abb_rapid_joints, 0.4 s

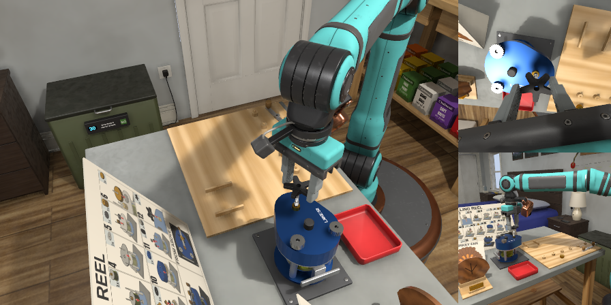R joints -37 -4 95 -1 89 -164, 504 336 1040, 0 -1 -100, 37 -93 1, 47. Camera 750 708 1510, -22 -71 -66, -94 34 -4
MoveAbsJ [-37.5,-3.7,95.4,-0.7,88.7,-164.2], vmax, fine, tool0;
g_MoveTo 46.6;

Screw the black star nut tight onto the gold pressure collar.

MoveAbsJ [-37.4,-4.1,97.0,-0.5,86.8,-164.2], vmax, fine, tool0;
g_MoveTo 37.7;
